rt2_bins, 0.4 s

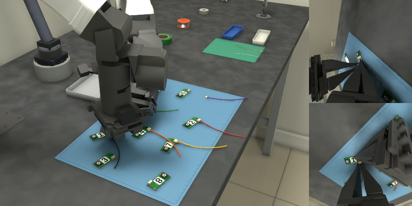R 313 -173 12, -2 1 -100, 51 86 0, 8. L 289 -162 11, 11 -78 -61, -16 59 -79, 0. Camera 683 -654 468, -40 74 -54, 88 47 -1

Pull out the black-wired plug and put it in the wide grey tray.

0 135 125 128 125 120 136 255 128 128 128 128 128 128 255
